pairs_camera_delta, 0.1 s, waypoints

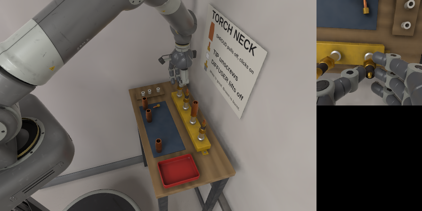R 104 -115 959, 3 69 73, -27 -69 67, 12, tips 0 -18 175, 30 13 177, 0 18 179, -30 15 177. Base. Camera 1611, -3 -69 -73

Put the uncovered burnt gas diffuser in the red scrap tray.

position x=+0 y=-1 z=-1 rotation rx=+0.6 ry=-0.2 rz=+0.1 grip=-12 thumb thumb_x=+0 thumb_y=+5 thumb_z=-2 index index_x=+0 index_y=+1 index_z=+0 middle middle_x=+0 middle_y=-7 middle_z=-2 ring ring_x=+0 ring_y=+0 ring_z=+0 | base forward=+1 left=+0 turn_left=+0.0
